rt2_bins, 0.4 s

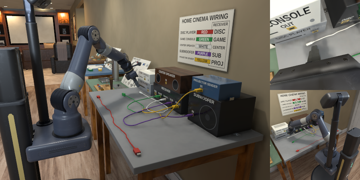R 572 276 75, 50 -2 -87, -1 -100 1, 0. Base. Camera 31 -1000 420, 36 89 -26, 93 -38 -1

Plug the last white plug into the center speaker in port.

0 144 146 122 128 128 128 255 128 128 128
